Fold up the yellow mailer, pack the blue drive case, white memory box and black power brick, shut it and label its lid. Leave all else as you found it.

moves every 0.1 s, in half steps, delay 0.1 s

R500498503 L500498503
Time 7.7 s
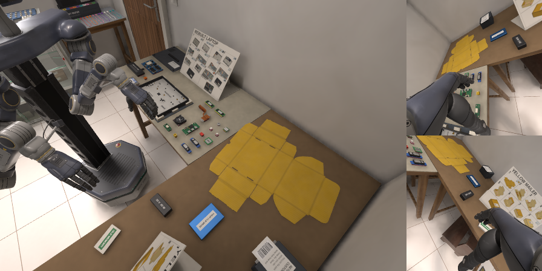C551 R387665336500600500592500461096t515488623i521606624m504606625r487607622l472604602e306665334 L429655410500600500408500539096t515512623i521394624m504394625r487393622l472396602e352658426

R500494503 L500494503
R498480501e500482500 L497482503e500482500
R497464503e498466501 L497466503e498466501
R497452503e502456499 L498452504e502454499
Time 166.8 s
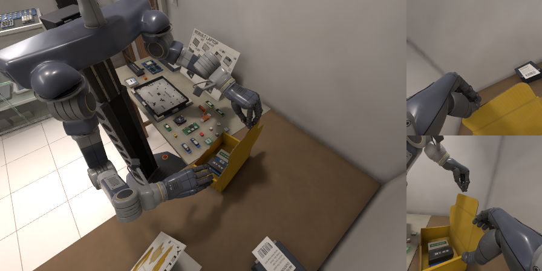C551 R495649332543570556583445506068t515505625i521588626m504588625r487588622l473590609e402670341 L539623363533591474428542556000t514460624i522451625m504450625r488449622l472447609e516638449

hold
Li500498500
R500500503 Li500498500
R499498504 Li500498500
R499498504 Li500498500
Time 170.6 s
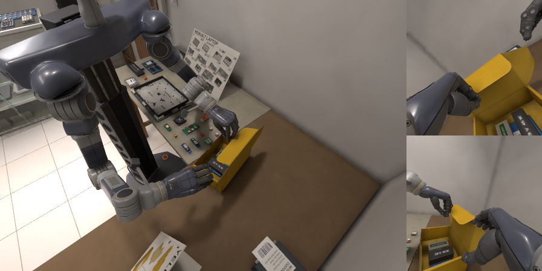C551 R495649332543571556583445506068t515505625i521588626m504588625r487588622l473590609e402670340 L524653374533591474428542555000t513458624i521451625m504450626r488450622l473447609e491662468

L490448508m500500499
L496476502t501497499m500500499
Lt501495499i500499500m500501499
hold
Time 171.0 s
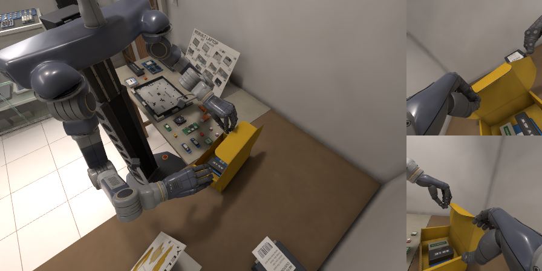C551 R495649332543571556583445506068t515505625i521588626m504588625r487588622l473590609e402670341 L523645375533591474428542555000t513460624i521451625m504450625r488450622l473447609e498657464

Li501499500
Lt502497499i501498500
Lm500501500
L500502503t501498499
Lt501497499
L500500503
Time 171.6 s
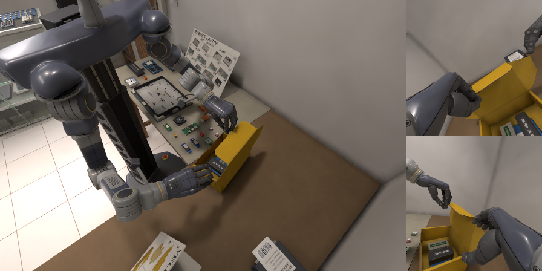C551 R495649332543571556583445506068t515505625i521588626m504588625r487588622l473590609e402670341 L523645375533591474428542555000t513460624i522452625m504450625r488450622l473447609e498657464

hold
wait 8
R500500500 L499496504i501495501
R502500491 L498480520t501502500i501493502m500495501r500495501l499496501
R505498483 L497464538500502500500t500517501i502479503m499481502r499482502l497482503
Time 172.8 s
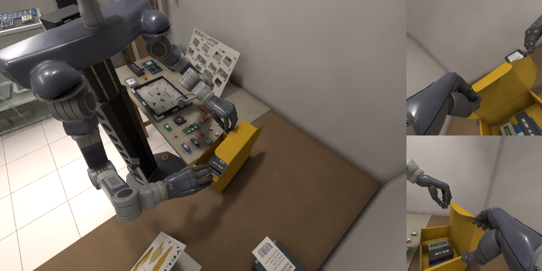C551 R495649332543571556583445506068t515505625i521588626m504588625r487588622l473590609e402670340 L523645375533591474428542555000t513459624i522451625m504450625r488450622l473447609e498657465

R508500480 L506470541497510503500t501531501i503464502m499471501r500471501l498471501
R512504481e502490474 L517484537493518507500t500533500i501468500m501471500r500471499l499472499
R515504484 L528498534489526509500t501522499i499476497m501483499r501482498l502482497
R516504485 L535508530488530510500m501488499r500490498l503492498
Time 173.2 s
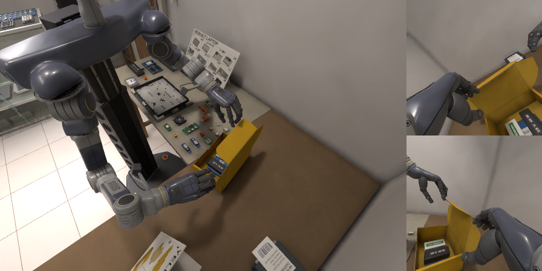C551 R497650327543571556583445506068t515505625i521588626m504588625r487588622l473590609e403668335 L525639384527591468432541561055t514490625i524419629m504420627r487419623l470417611e493658475

R518506486 L539512528488530510500i498494498m500494499r500494499l502495498e464500557
R516508485 L538514527486532512500i499498499l501498500
R516506485 L538514527486532512500l500499500
R518506486 L538512527486532512500t501499500i499501500
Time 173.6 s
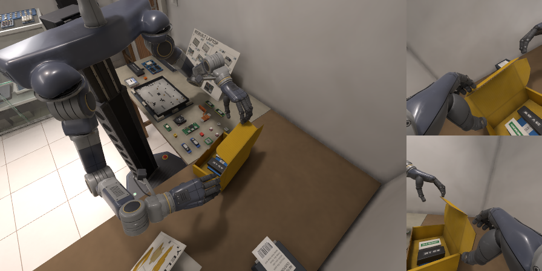C551 R501652324543571556583445506068t515505625i521588626m504588625r487588622l473590609e404667332 L533642389513589457443542570069t514496624i522411626m504412626r487412622l473411609e488658484

R518506486 L538514527486532512500l500499500
R516508488 L538514527488532510500
R518506486 L538512527488532510500
R518506486 L537512528486532512500
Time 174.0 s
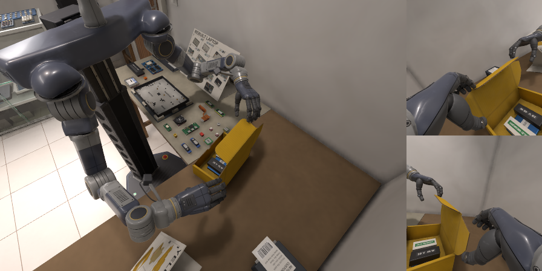C551 R505653321543571556583445506068t515505625i521588626m504588625r487588622l473590609e406665329 L541645394493585448457545578069t515495624i521411626m504412625r487411621l473410609e489655488

R518506489 L535512527486532512500
R518506489 L537512525488530510500e545470490
R518506492 L538512521488530510500e553466484
R515506498 L540514515488530510500e558462472
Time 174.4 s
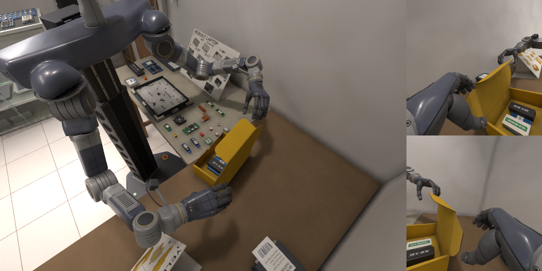C551 R510655318543571556583445506068t515505625i521588626m504588625r487588622l473590609e409663326 L549647400473578443472550582068t515495624i521412626m504412625r487411621l473410609e497650487

R513506501 L548518504490524507500
R510504504 L557522488493516505500
R507504507 L565528465497508503500
R506504508 L563530449
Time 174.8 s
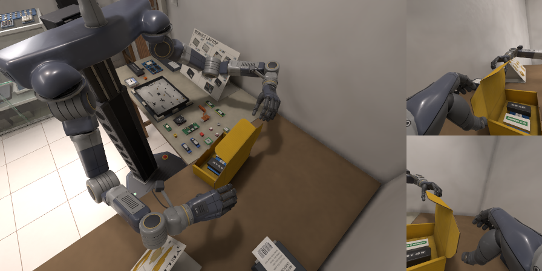C551 R513656318543571556583445506068t515505625i521588626m504588625r487588622l473590609e411662325 L560651401458571444484555582068t515495624i521412626m504412625r487411621l473410609e510641478

R506504508 L536526446
R505502510 L505520453
L495512473
hold
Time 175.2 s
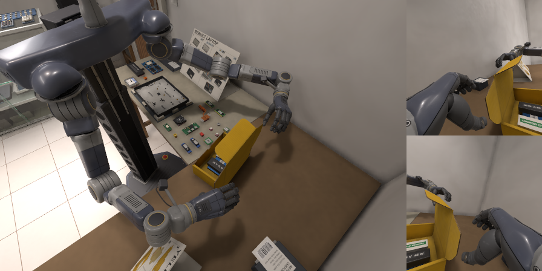C551 R515657320543571556583445506068t515505625i521588626m504588625r487588622l473590609e411663326 L568657389456571444485555582068t515495624i521412626m504412625r487411621l473410609e518635464

R499498501
hold
hold
hold
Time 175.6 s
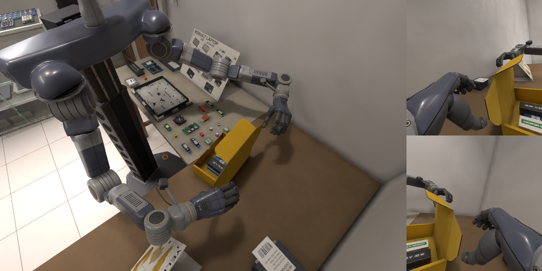C551 R515657320543571556583445506068t515505625i521588626m504588625r487588622l473590609e411663326 L568657388457571444485555582068t515495624i521412626m504412625r487411621l473410609e518635464

L494498500
R497498500 L494496500
hold
hold
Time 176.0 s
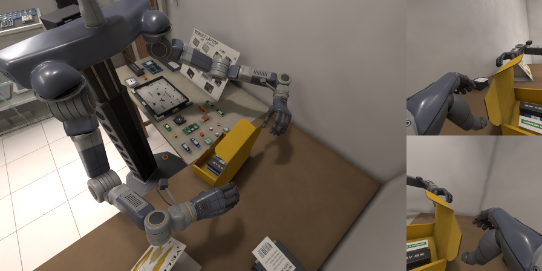C551 R515657320543571556583445506068t515505625i521588626m504588625r487588622l473590609e411663326 L568657388457571444485555582068t515495624i521412626m504412625r487411621l473410609e517635465

hold
R503500508 L492500490
R509502517 L486502482
R509502519 L484502482500502500500
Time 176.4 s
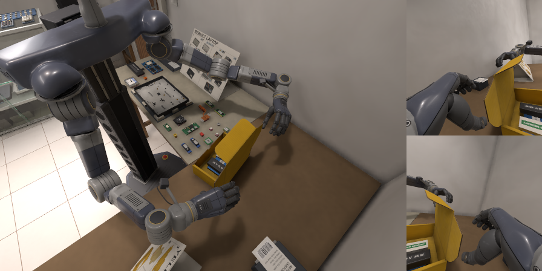C551 R516657321543571556583445506068t515505625i521588626m504588625r487588622l473590609e412663326 L567657387457571444485555582068t515495624i521412626m504412625r487411621l473410609e517636464

R508500515 L485500489e499500501
R502498515 L483498492
R498498517 L480498495
R495500520t502503500 L476500497t502496501
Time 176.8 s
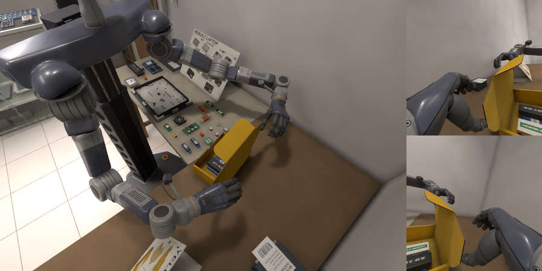C551 R518657324543571556583445506071t513502624i521588626m504588625r487588622l473590609e412663327 L565657385457571445486555582072t513499624i521412626m504412625r487411621l473410609e516637465

R493500523t503505500 L473502497t504494501
R490502529t505507500 L467502497t505492501
R489502536t506510501 L462502497t507489501
R492502541t508511501 L457502493t508486501
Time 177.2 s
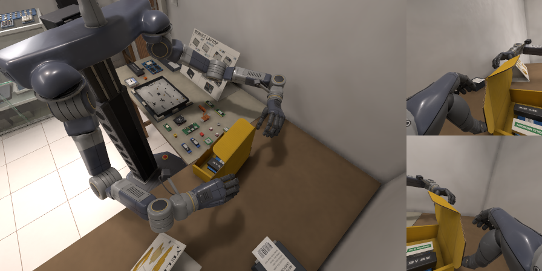C551 R516657328542571556583445507074t511499624i521588626m504588625r487588622l473590609e411665329 L560657386457572446486554583076t511503624i521412626m504412625r487411621l473410609e514640468

R496502545t507512501 L457502491t506485501
R502502545t504512500 L458500486t503485501
R508500548t500510501i500498500m500499500r500495500l500495501e495508514 L454500479t500491501i501502500m500502500l500501500
R515498549t499509501i500496500m500498500 L456498474t500499500i501500500m500500499l500499500e482518505
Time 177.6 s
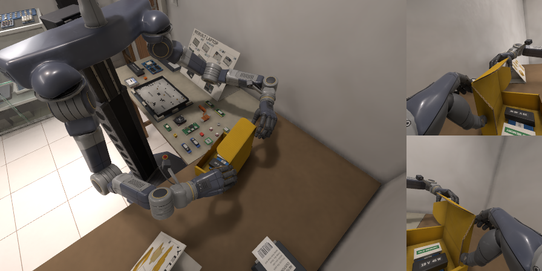C551 R515658337543571556583445506070t516504624i521590626m504588625r487588622l473590609e409667334 L552658383457572445486555583065t516492625i521412626m504412625r487411621l473410609e508646472

R519498544 L463498469t500501500m500499500e489512501
R511498529t500507500i500495500m500496500r500497500l500497500 L476498478i500499500m500499500
R503500511t501505500i500497500m500497500 Lt502499500
Rt501503500i501498500r500498500 L494500497t503498500
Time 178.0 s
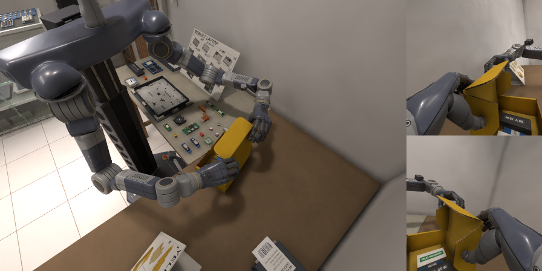C551 R519657344543571556583445506061t514509625i520585625m504585625r487582622l473584610e409668336 L546657379457571445486555582069t513496624i521412626m504411625r487411621l473411609e505649472

Rt501501500i501500500 Lt503498500
Rt501500500m500501500
R497500503499500499500t501499500i500501500 L496500502499498499500t503497500
R495502509492498490500 L490502508492496490500
